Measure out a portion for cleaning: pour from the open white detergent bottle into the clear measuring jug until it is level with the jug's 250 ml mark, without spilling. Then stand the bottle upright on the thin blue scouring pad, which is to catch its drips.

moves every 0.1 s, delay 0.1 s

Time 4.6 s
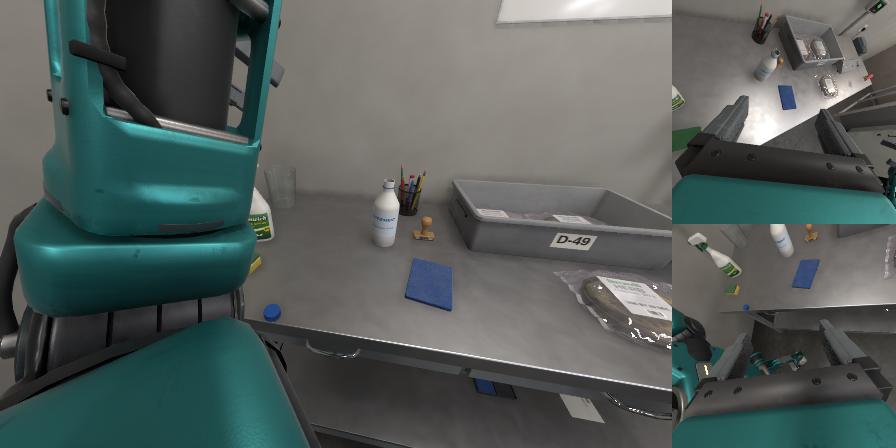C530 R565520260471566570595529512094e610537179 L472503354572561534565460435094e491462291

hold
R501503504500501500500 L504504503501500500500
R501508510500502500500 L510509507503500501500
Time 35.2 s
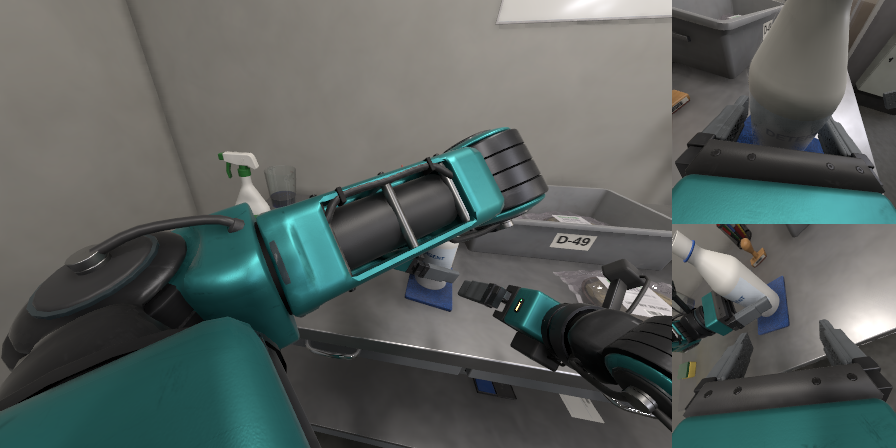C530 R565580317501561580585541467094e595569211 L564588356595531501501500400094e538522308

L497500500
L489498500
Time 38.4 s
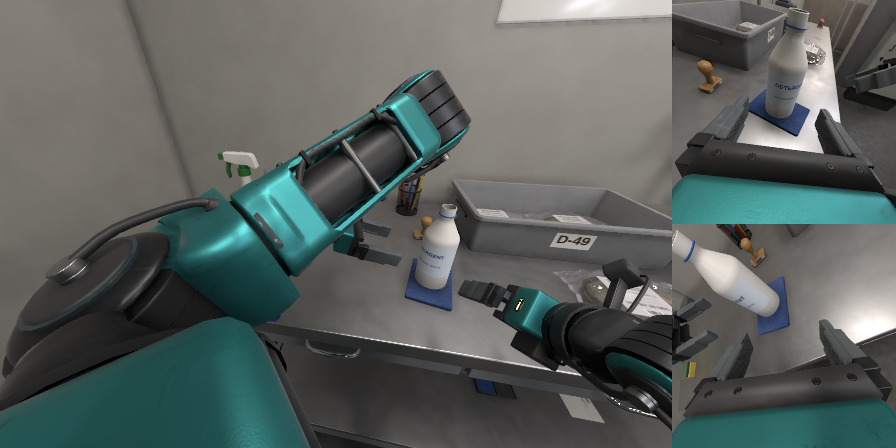C530 R565579317501561580585541467094e595569211 L532576356595531501501500400094e524510323

hold
hold
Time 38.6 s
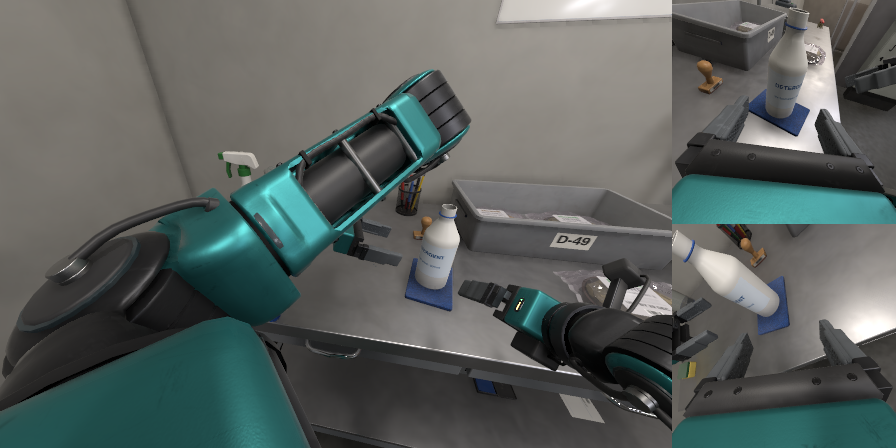C530 R565579317501561580585541467094e595569211 L532576356595531501501500400094e524510323

hold
hold
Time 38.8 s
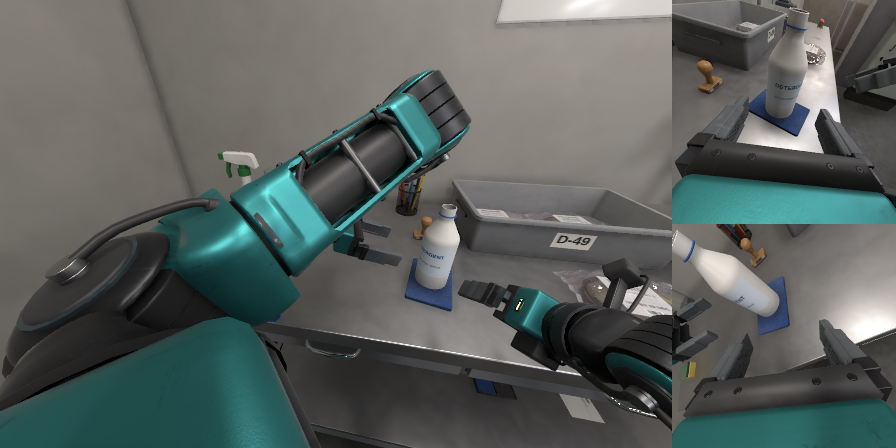C530 R565579317501561580585541467094e595569211 L532576356595531501501500400094e524510323

hold
hold
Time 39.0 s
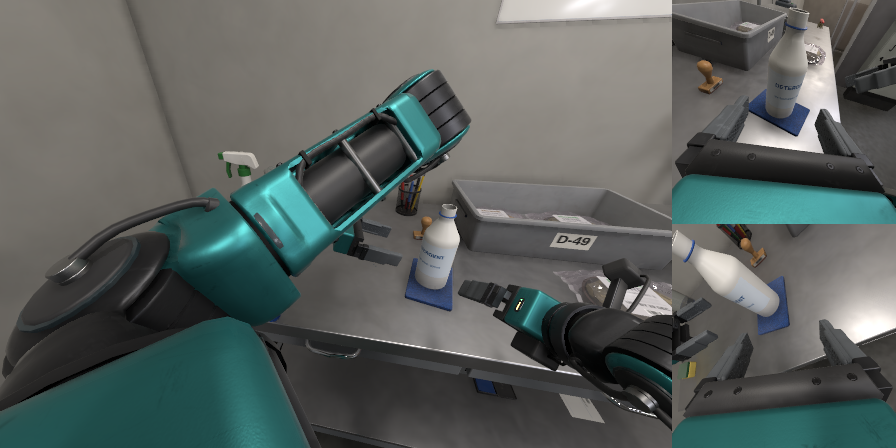C530 R565579317501561580585541467094e595569211 L532576356595531501501500400094e524510323

hold
hold
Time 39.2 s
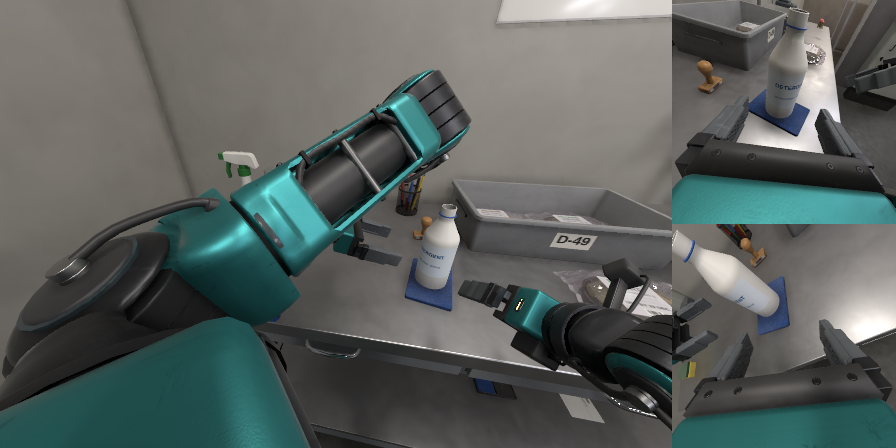C530 R565579317501561580585541467094e595569211 L532576356595531501501500400094e524510323

hold
hold
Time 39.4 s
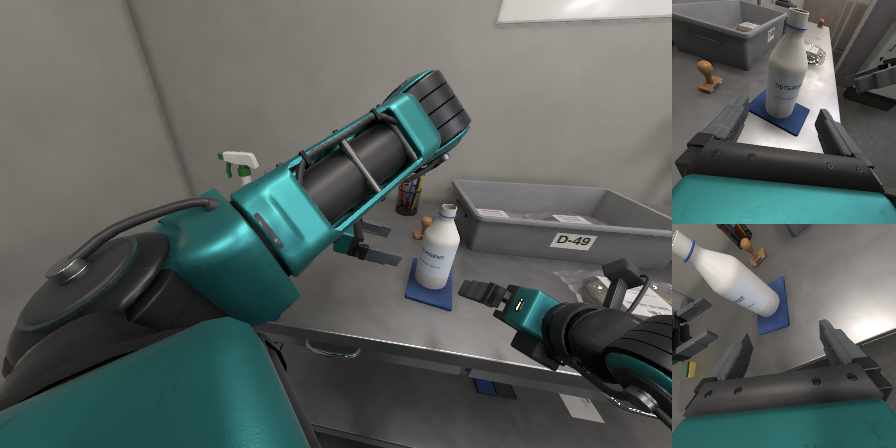C530 R565579317501561580585541467094e595569211 L532576356595531501501500400094e524510323

done
